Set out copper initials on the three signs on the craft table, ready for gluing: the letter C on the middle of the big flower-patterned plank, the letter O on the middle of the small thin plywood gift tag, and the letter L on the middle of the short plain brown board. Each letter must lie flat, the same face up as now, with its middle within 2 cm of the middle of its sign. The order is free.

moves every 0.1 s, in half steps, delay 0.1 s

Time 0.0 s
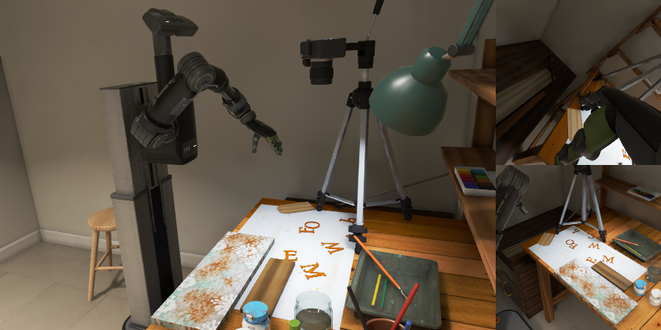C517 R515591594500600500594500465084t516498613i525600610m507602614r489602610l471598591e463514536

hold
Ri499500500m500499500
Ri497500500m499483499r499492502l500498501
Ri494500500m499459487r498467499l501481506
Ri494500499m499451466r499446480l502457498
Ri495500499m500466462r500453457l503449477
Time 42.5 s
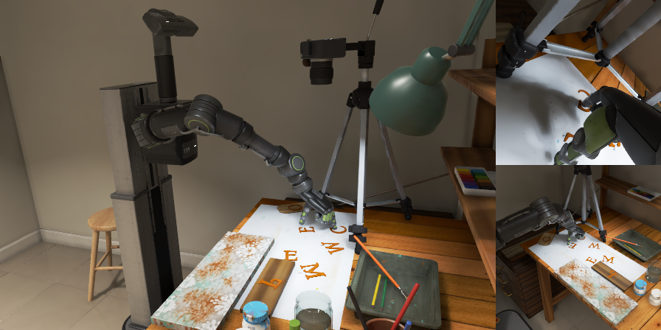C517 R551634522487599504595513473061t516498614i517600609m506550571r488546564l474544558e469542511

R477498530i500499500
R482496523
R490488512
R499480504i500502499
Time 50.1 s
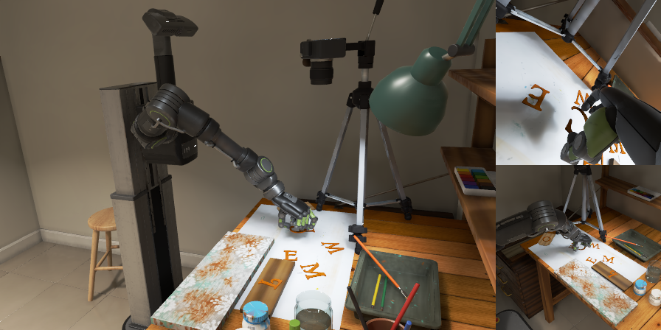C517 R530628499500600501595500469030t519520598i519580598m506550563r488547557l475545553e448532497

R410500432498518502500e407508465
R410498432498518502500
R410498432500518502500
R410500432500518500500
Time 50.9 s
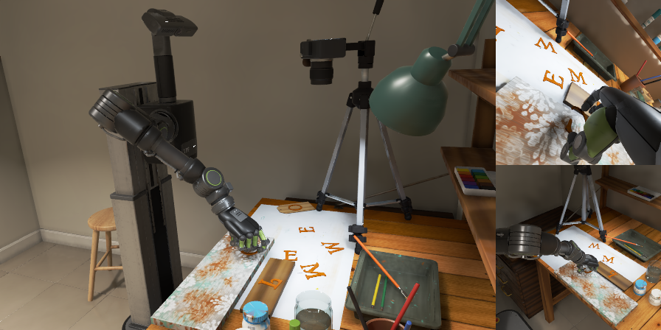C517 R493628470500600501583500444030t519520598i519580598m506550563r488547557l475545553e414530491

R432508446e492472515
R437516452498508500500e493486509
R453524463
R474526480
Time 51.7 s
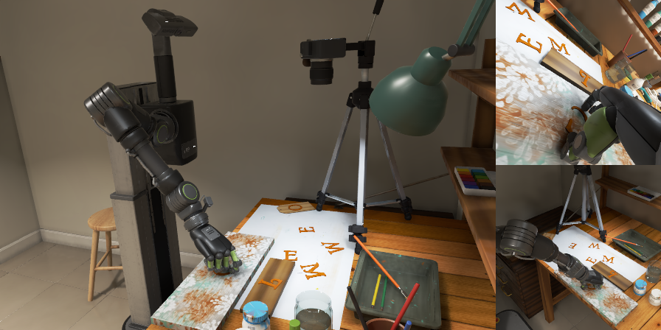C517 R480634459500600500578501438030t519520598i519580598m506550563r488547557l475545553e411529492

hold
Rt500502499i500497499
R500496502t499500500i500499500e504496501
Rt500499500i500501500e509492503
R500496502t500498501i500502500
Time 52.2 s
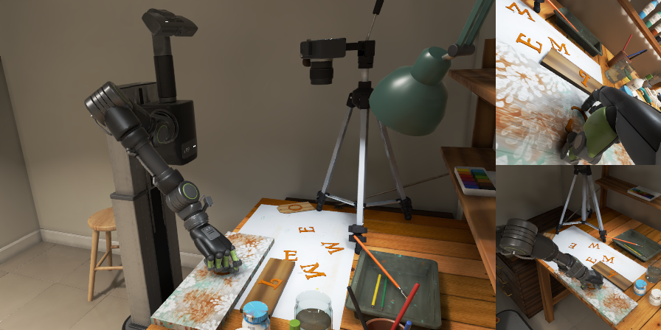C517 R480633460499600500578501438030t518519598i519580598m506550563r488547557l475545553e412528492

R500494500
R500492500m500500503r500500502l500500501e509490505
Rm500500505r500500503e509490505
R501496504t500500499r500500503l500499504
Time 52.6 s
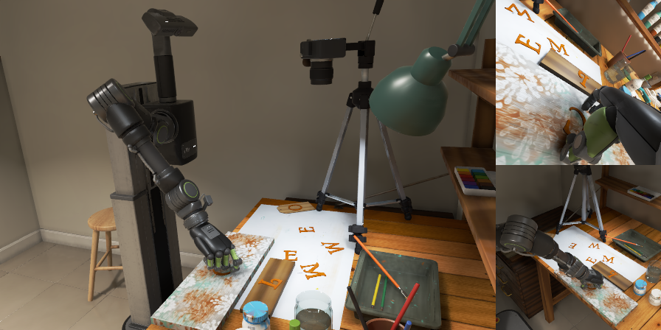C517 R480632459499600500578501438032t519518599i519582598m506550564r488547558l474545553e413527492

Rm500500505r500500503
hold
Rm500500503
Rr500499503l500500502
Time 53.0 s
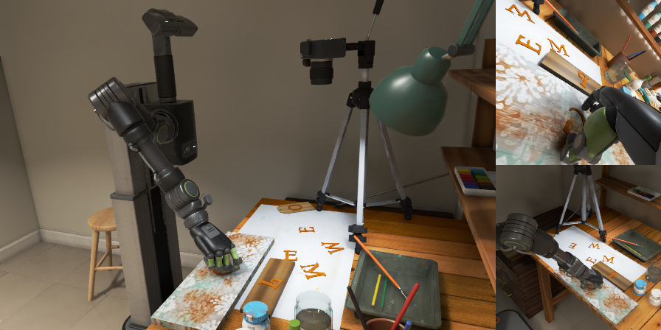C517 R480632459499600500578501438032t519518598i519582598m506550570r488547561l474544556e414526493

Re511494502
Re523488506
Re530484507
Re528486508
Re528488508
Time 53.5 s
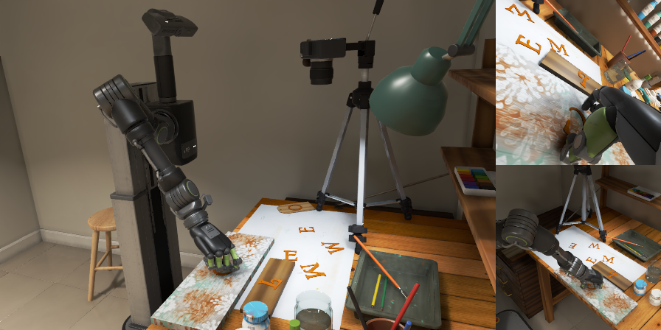C517 R480632459499600500578501438032t519518598i519582598m506550571r488546564l474544558e419523494

Re526490508
Re526490508
Re528490510
R500498500e530490509
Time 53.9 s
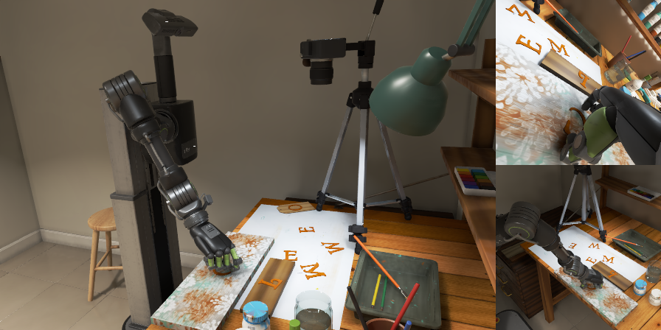C517 R480632459499600500578501438032t519518598i519582598m506550571r488546564l474544558e423522496

Re530492511
Re532492511
Re535492514
Re541492515
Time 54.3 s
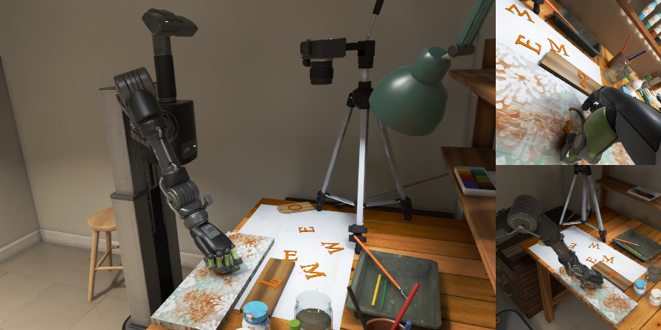C517 R480632459499600500578501438032t519518598i519582598m506550571r488546564l474544558e431519499

Re548494520
Re557494525
Re564500530
Re575504538
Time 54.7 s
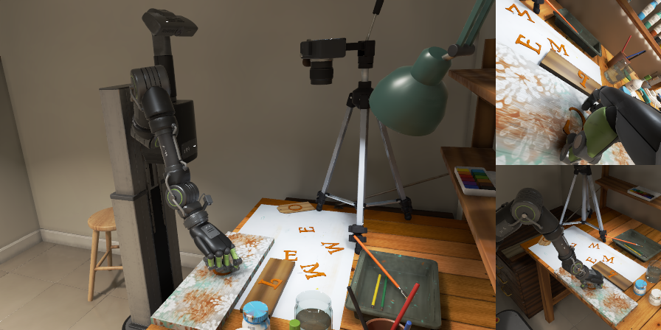C517 R480632459499600500578501438032t519518598i519582598m506550571r488546564l474544558e442518504

Re583512545
Re590522552
R500494502t499496504i499503504e582528553
R500480502t497492510i497509510e545510541
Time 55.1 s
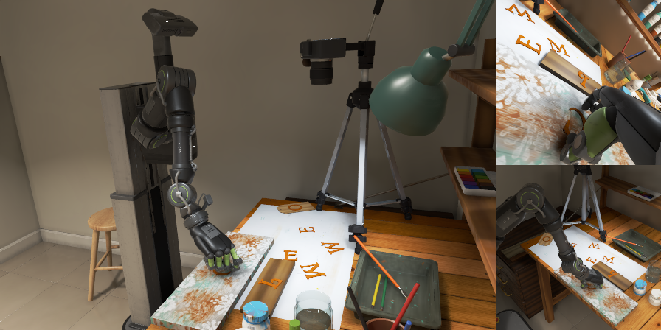C517 R480632459499600500578501438032t519518598i519582598m506550571r488546564l474544558e455520511

R498460502t498490513i498508512
R493438505
R489422510i500500504
R484414515t500499502i500501501
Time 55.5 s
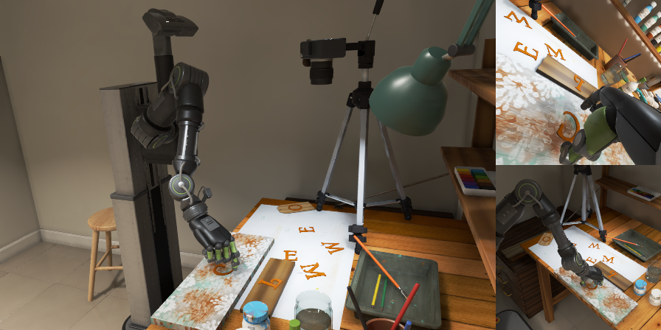C517 R479625460499600500578501438046t516509610i517592609m506550571r488546564l474544558e458518518

R481416517
R481428517t500499500
R484448513t500499500
R491472508
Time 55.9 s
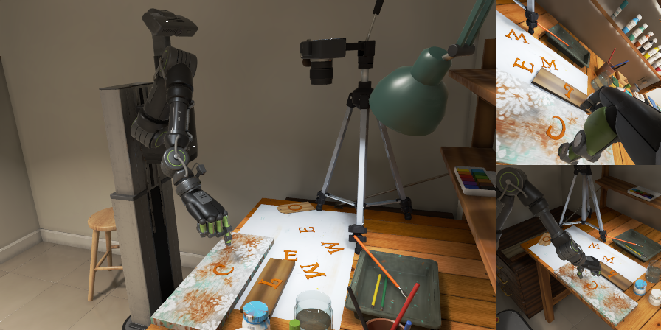C517 R476609462500600500578500438048t516508612i517593610m506550571r488546564l474544558e451507527

R497490505
hold
hold
hold
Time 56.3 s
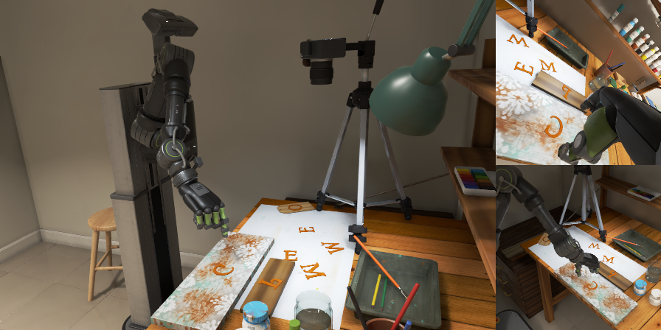C517 R475606463499600500578501438048t516507612i517593610m506550571r488546564l474544558e449505530

hold
R502498502
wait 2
R500500502
hold
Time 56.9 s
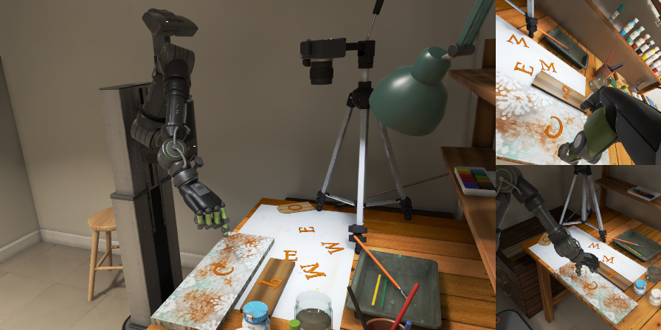C517 R475606463499600500578501438048t516507612i517593610m506550571r488546564l474544558e450505530

hold
hold
R500498502
hold
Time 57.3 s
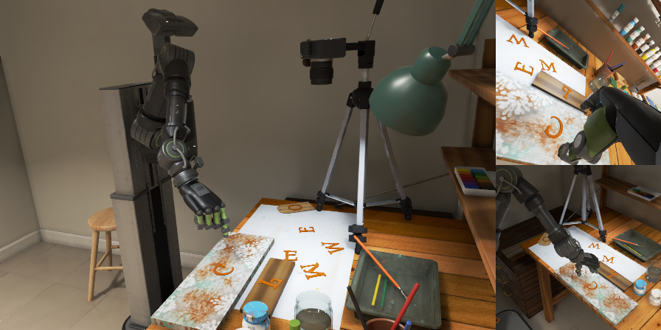C517 R475606463499600500578501438048t516507612i517593610m506550571r488546564l474544558e450505530

hold
hold
hold
hold
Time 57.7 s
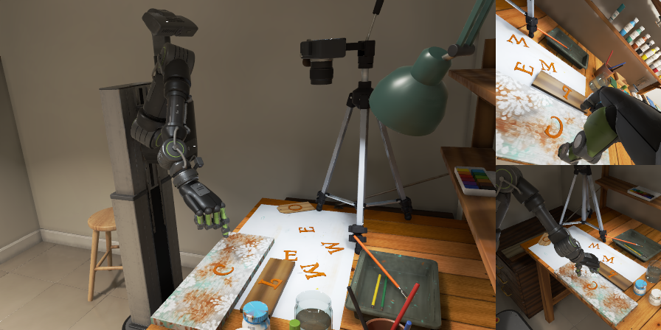C517 R475606463499600500578501438048t516507612i517593610m506550571r488546564l474544558e450505530

done
